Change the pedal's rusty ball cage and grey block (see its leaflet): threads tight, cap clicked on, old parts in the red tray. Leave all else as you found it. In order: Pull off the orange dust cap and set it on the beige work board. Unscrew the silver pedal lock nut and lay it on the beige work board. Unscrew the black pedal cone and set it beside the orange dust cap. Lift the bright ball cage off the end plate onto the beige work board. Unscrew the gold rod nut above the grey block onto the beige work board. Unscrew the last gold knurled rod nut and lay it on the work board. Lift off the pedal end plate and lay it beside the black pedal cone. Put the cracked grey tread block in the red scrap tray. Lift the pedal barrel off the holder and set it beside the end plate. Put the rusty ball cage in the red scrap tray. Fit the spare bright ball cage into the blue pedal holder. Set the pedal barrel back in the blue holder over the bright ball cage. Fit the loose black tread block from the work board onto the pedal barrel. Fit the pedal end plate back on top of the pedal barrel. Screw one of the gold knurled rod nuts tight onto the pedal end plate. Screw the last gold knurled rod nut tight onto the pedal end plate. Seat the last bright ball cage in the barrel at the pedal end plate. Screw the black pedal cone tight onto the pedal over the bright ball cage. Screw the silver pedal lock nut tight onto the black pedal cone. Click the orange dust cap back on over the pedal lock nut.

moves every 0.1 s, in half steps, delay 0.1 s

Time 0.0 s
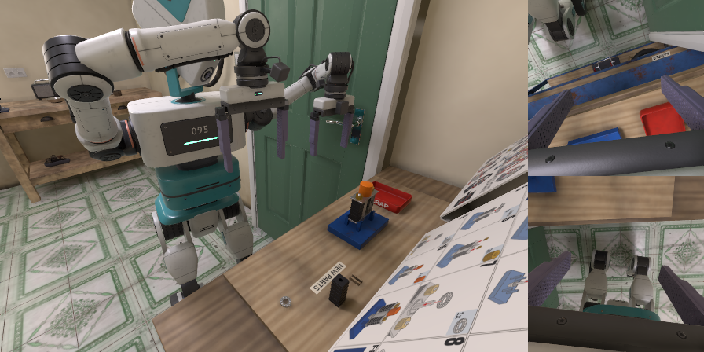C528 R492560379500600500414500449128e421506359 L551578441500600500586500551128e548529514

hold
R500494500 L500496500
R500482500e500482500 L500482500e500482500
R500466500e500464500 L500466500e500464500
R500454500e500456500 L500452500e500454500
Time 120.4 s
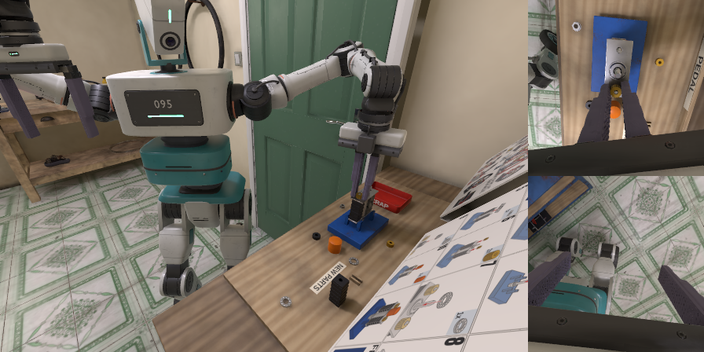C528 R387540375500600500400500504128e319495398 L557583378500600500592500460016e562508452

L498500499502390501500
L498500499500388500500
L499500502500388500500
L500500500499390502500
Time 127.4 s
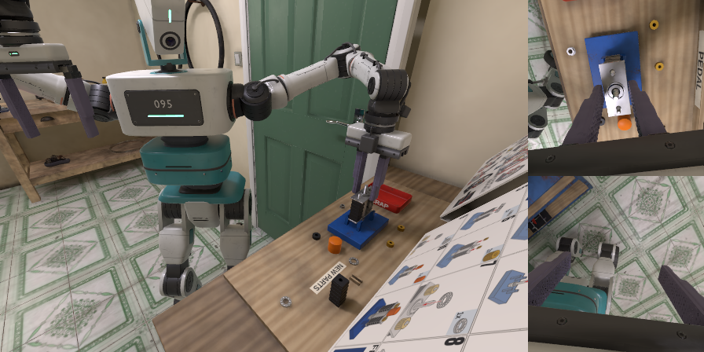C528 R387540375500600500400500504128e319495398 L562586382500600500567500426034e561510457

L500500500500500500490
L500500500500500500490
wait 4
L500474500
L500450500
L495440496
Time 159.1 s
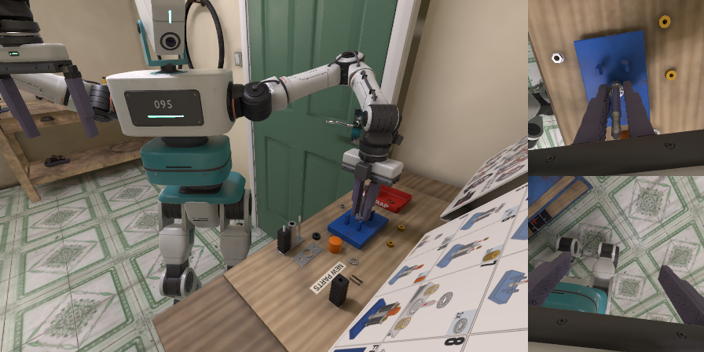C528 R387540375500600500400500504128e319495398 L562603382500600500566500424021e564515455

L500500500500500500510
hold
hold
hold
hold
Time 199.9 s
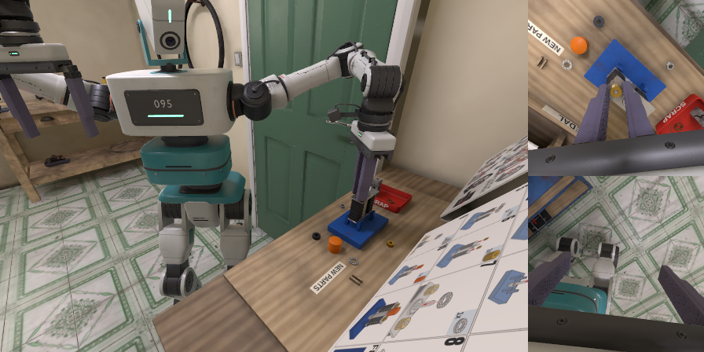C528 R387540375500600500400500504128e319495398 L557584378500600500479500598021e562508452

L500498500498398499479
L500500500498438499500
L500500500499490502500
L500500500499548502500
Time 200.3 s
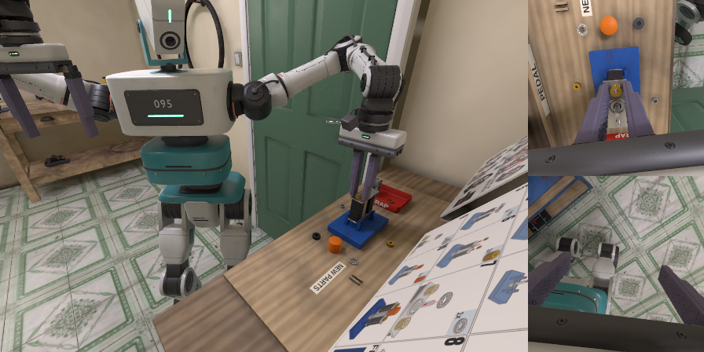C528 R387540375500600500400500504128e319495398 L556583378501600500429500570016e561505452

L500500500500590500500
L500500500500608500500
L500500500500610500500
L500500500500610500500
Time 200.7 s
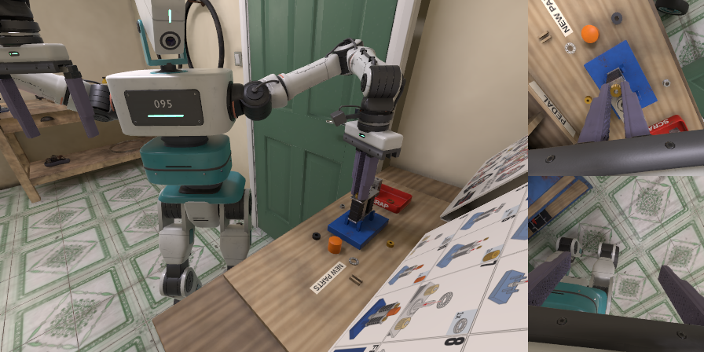C528 R387540375500600500400500504128e319495398 L557583378500600500487500599015e562509453

L500500500500610500500
L500500500500610500500
L500500500501610498500
L500500500501612498500e507522498
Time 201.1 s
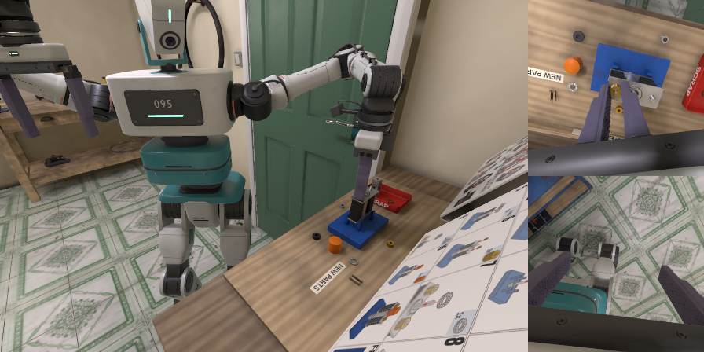C528 R387540375500600500400500504128e319495398 L557583378500600500564500577015e563512453

L500500500500612500500
L500500500500610500500
L500500500500610500500
L500500500500610500500
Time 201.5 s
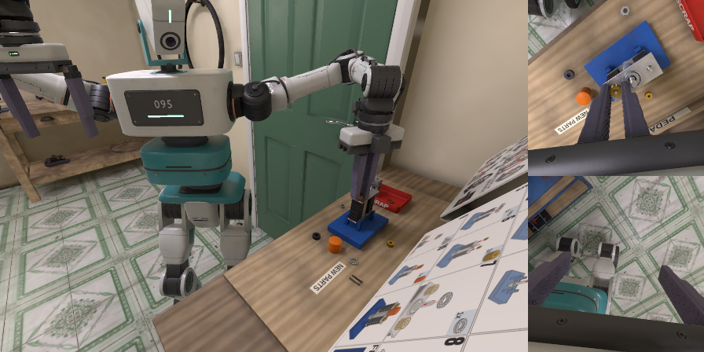C528 R387540375500600500400500504128e319495398 L556584378500600500600500504015e564515453

L500500500500610500500
L500500500500610500500
L500500500500610500500
L500500500500610500500
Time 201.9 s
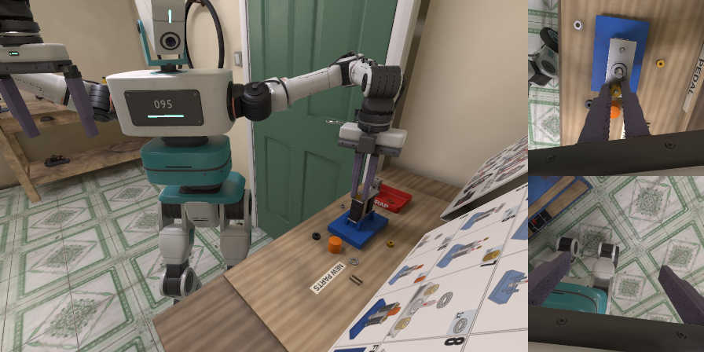C528 R387540375500600500400500504128e319495398 L557584378500600500570500429015e565517452

L500500500500612500500
L500500500500612500500
L500498500500610500500e504516498
L500498500498610499500
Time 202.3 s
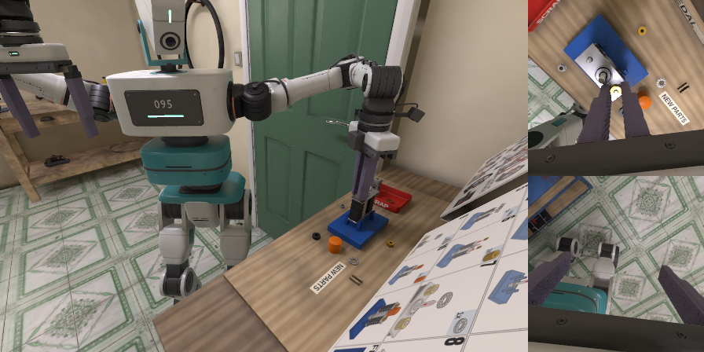C528 R387540375500600500400500504128e319495398 L556584378500600500494500400015e565520452

L500498500498610499500
L500498500500610500500
L500498500500602500510
L500498500500562500505
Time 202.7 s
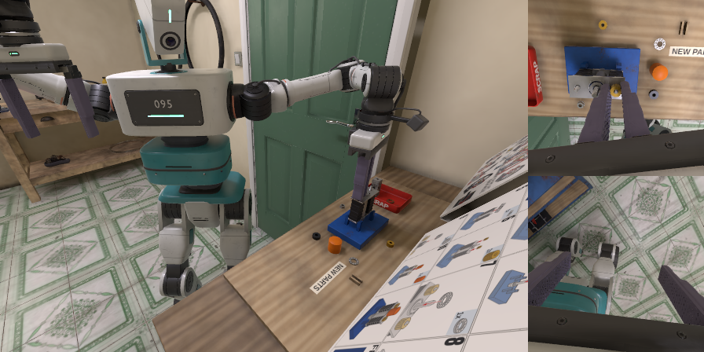C528 R387540375500600500400500504128e319495398 L557584378500600500423500436015e566521452

hold
L500498500500500500500
hold
hold
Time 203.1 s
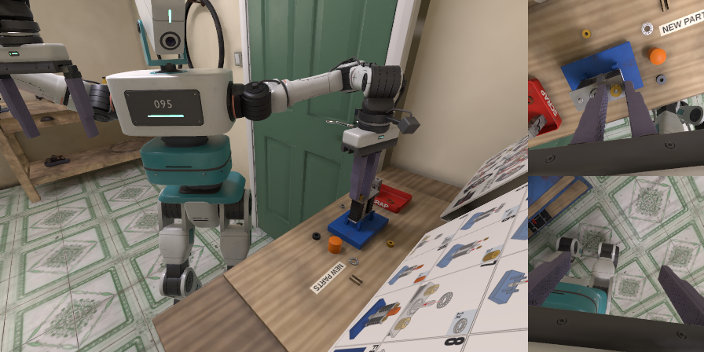C528 R387540375500600500400500504128e319495398 L556583378500600500413500450021e566521452

hold
hold
hold
L500502500500454500500
L500502500500408500500
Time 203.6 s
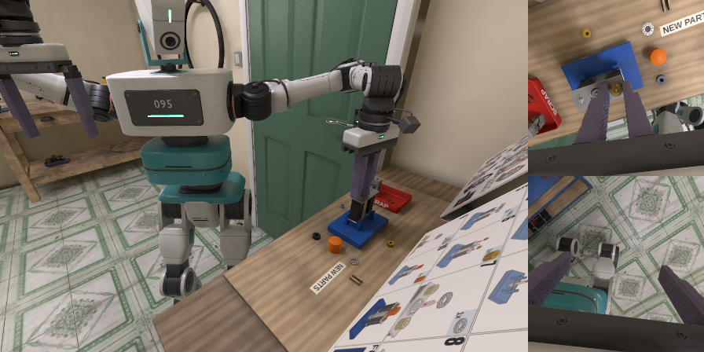C528 R387540375500600500400500504128e319495398 L557583378500600500421500439020e565521452

L500500500500390500500e500500500
L500498500500390500500
L500500500500390500500
L500500500500388500500
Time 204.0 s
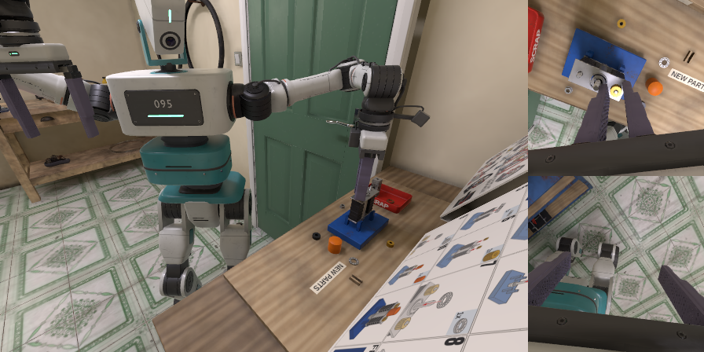C528 R387540375500600500400500504128e319495398 L557583378500600500491500400020e565520452

L500500500500388500500
L500500500500390500500
L500500500500390500500
L500500500500390500500
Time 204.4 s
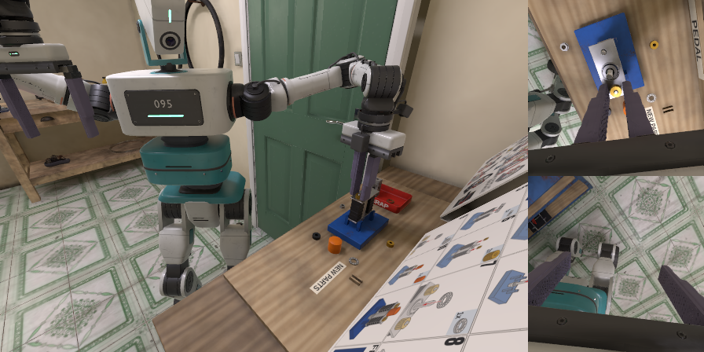C528 R387540375500600500400500504128e319495398 L557583378500600500568500427020e565517453

L500500500500390500500
L500500500502390501500e500496497
L500500500500390500500
L500500500500390500500
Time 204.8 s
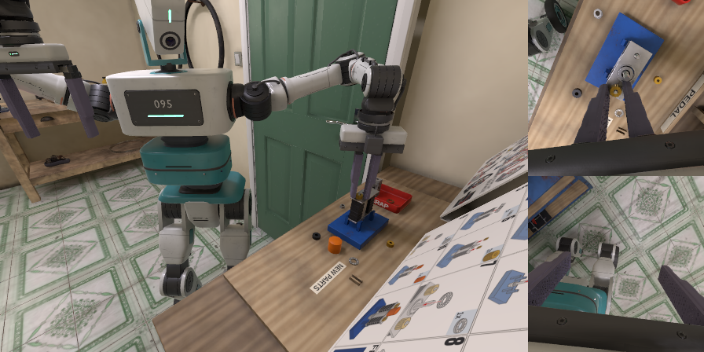C528 R387540375500600500400500504128e319495398 L557584378500600500600500501020e564515452

L500500500500390500500
L500500500500388500500
L500500500500388500500
L500500500499390502500e496492502
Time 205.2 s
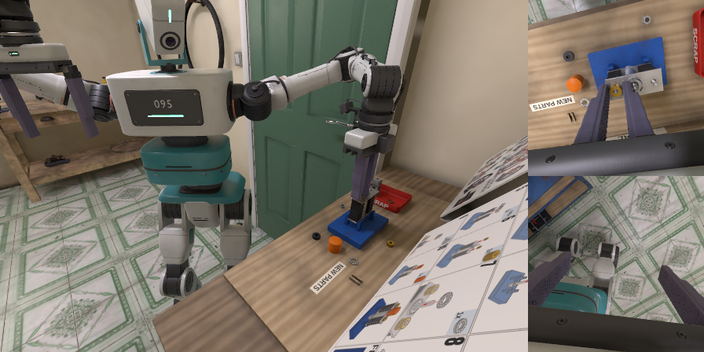C528 R387540375500600500400500504128e319495398 L557584378500600501566499575020e563512452

L500500500499390502500
L500498500500390500500
L500498500500390500500
L498500499500390500500
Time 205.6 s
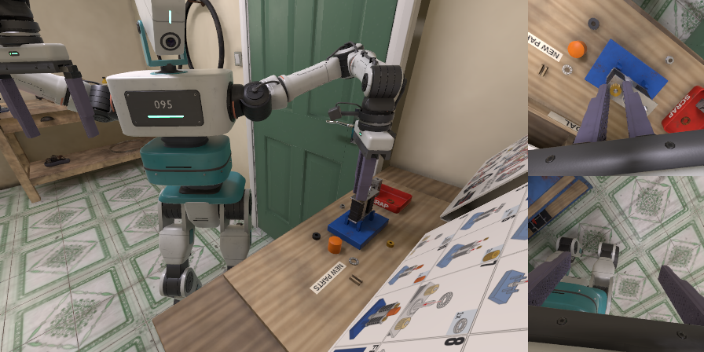C528 R387540375500600500400500504128e319495398 L557583378500600500489500599020e562509452

L500500500500390500500
L500500500500398500480e496486499
L500500500500438500500
L500502500500488500500
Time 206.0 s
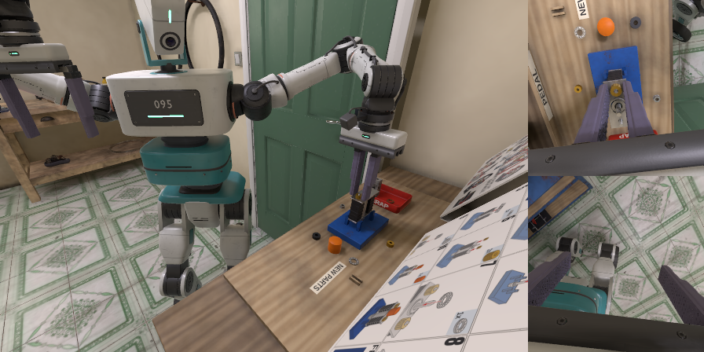C528 R387540375500600500400500504128e319495398 L557583378500600500429500571016e561506452

L500502500500544500500
L500502500500586500500
L500502500500602500500
L500500500500604500500
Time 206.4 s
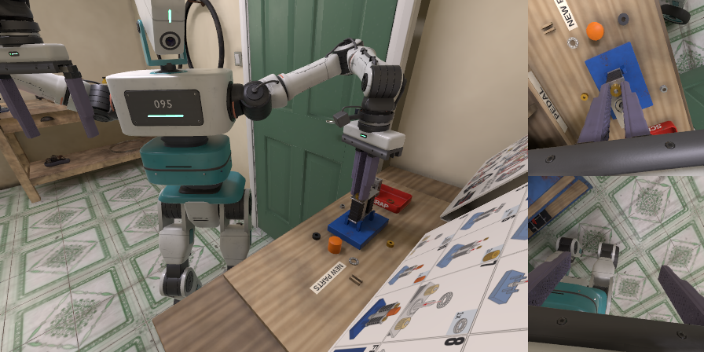C528 R387540375500600500400500504128e319495398 L556583378500600500473500596015e562508452

L500500500500604500500
L500500500500604500500
L500500500500604500500
L500500500500604500500
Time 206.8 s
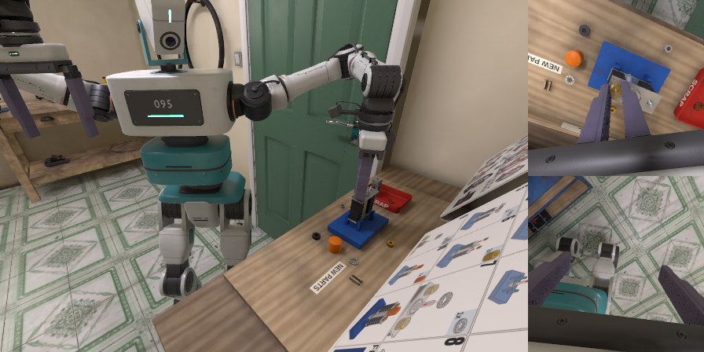C528 R387540375500600500400500504128e319495398 L556583378500600500549500587015e563511452

L500500500500604500500
L500500500500604500500e506520499
L500500500500604500500
L500500500500606500500
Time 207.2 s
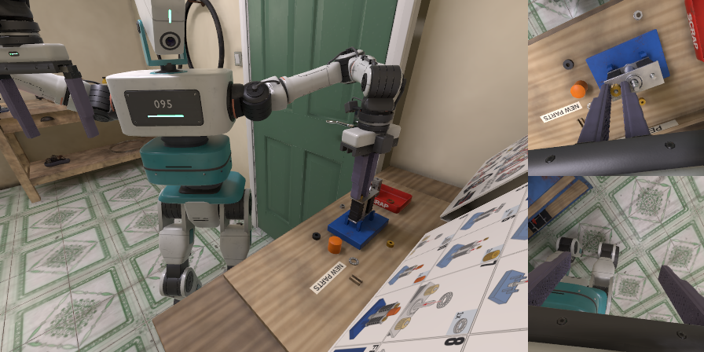C528 R387540375500600500400500504128e319495398 L556583378500600500596500527015e564515452

L500500500500604500500
L500500500500604500500
L500500500500604500500
L500500500500604500500
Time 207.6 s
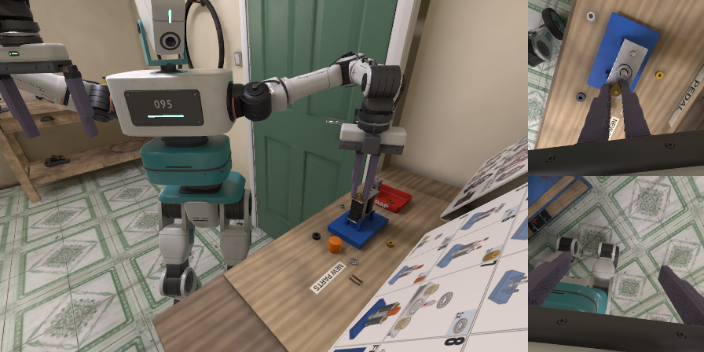C528 R387540375500600500400500504128e319495398 L556583378500600500587500451015e565517452

L500500500500604500500
L500500500500604500500
L500500500500606500500
L500500500500606500500e503512500
